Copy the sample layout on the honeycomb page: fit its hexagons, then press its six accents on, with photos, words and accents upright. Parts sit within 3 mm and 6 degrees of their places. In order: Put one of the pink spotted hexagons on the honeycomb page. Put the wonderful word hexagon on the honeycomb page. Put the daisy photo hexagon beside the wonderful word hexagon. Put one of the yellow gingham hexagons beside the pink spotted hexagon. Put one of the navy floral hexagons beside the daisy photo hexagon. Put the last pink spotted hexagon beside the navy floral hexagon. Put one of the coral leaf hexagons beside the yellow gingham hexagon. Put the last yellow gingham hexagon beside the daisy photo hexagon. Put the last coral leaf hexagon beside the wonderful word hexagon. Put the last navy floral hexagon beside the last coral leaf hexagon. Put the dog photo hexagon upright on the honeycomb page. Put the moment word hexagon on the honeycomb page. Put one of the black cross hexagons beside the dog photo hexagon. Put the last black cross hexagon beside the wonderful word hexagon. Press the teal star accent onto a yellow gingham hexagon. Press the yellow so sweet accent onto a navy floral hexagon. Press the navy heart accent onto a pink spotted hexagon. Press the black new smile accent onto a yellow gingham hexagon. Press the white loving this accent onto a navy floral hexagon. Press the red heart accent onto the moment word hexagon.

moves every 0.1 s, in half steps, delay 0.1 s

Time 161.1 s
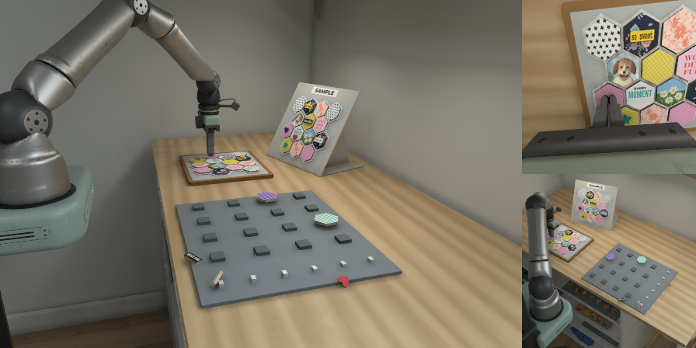C518 R459596588500600500529500404003e420485525

R500508500
R500506500
R500506500
hold
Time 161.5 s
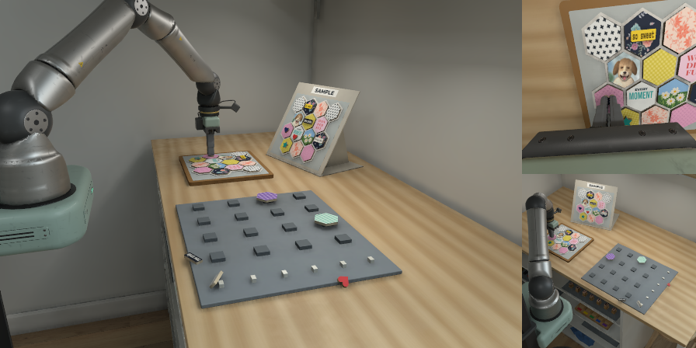C518 R459597588500600500529500404003e421486526

hold
R501500498
R499492497
R500476496
R502462486
R503460449501506498500
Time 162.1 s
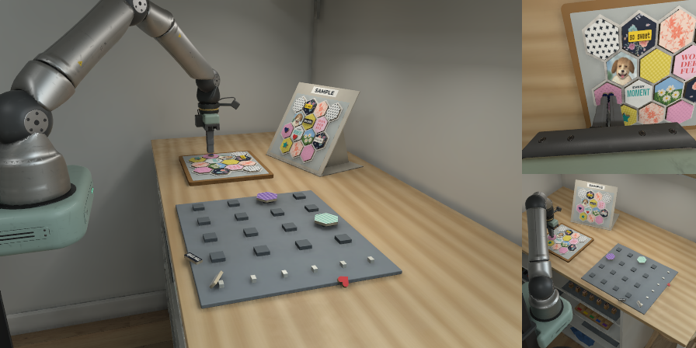C518 R459593587500600500529500404003e420484525

R505466412500512500524
R507478386500518500500
R508490378500522500500
R508496374500522500500
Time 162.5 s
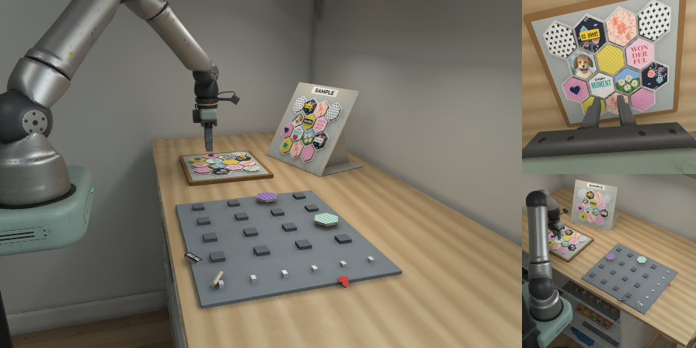C518 R461587567500600501518501402027e418472513

R509500374497522501500
R509500374497524501500
R508500374500524500500
R508500374500522500500
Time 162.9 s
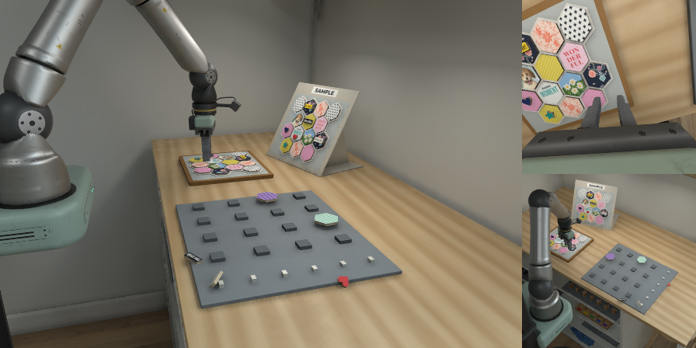C518 R463587539500600500500500400027e416463500

R508500374497522501500
R507500376497522501500
R507500376500522500500
R508500374500522500500
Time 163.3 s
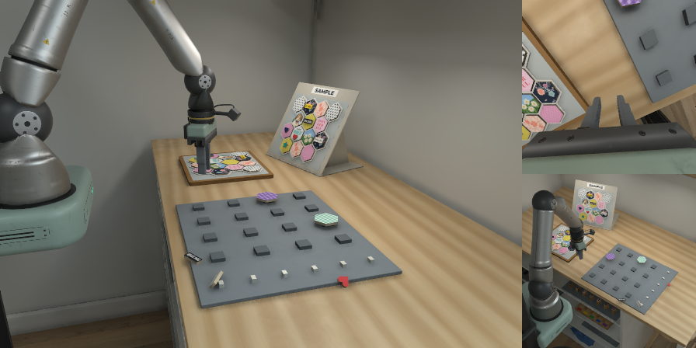C518 R465587507500600500481500402027e415456484

R509500374500524500500
R509500376499524502500
R508500374497522501500
R508500374498522499500
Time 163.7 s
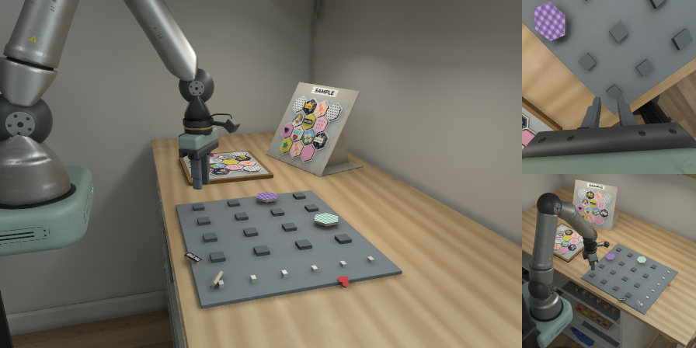C518 R466587482500600501466500406027e415454475

R508500374500522500500
R508500374500522500500
R508500374498524499500
R509504376497524501500
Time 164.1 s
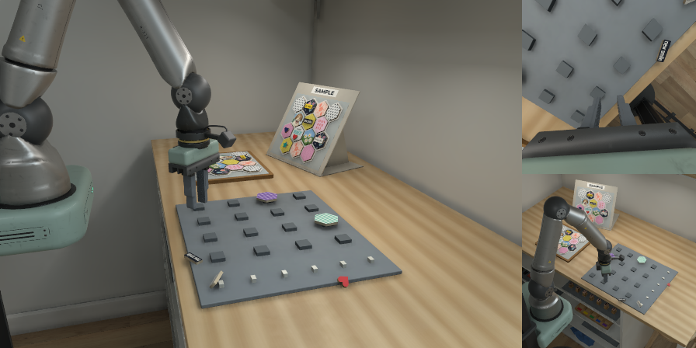C518 R468587454500600501450501413027e417454465

R509508381499522502500
R508516395500522500500
R504526415498522499500
R503530449498516499500
